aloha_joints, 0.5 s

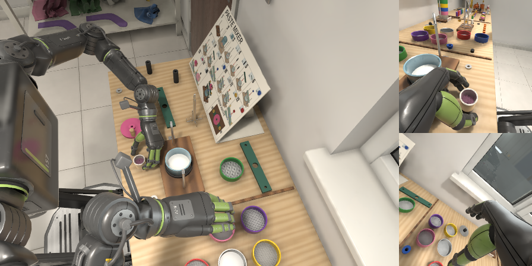R joints 97 76 -67 133 71 -84 56, 419 -277 321, 19 0 -98, 98 0 19, 96, tips 15 -12 123, 21 106 124, 4 106 125, -13 107 122, -28 104 102. L joints 51 49 -80 111 105 -45 -7, 299 39 34, -56 -33 -76, -50 87 -1, 55, tips 14 -12 124, 23 -82 125, 6 -82 125, -10 -40 66, -22 -39 60. Torso joints 389. Base. Camera 366 -435 916, 15 51 -85, 97 -26 2
[0.896, 0.855, -1.398, 1.935, 1.825, -0.777, -0.120, 0.58, 0.014, -0.012, 0.124, 0.023, -0.082, 0.125, 0.006, -0.082, 0.125, -0.010, -0.040, 0.066, -0.022, -0.039, 0.060, 1.688, 1.327, -1.163, 2.329, 1.245, -1.469, 0.980, 1.00, 0.015, -0.012, 0.123, 0.021, 0.106, 0.124, 0.004, 0.106, 0.125, -0.013, 0.107, 0.122, -0.028, 0.104, 0.102, 0.389, 0.000, 0.000, 0.000]

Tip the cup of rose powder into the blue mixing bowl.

[0.896, 0.854, -1.398, 1.935, 1.824, -0.777, -0.119, 0.34, 0.015, -0.027, 0.123, 0.024, -0.070, 0.125, 0.006, -0.071, 0.124, -0.010, -0.040, 0.065, -0.021, -0.039, 0.059, 1.688, 1.327, -1.163, 2.328, 1.245, -1.468, 0.980, 1.00, 0.015, -0.012, 0.123, 0.021, 0.106, 0.124, 0.004, 0.106, 0.125, -0.013, 0.107, 0.122, -0.028, 0.104, 0.102, 0.389, 0.000, 0.000, 0.000]
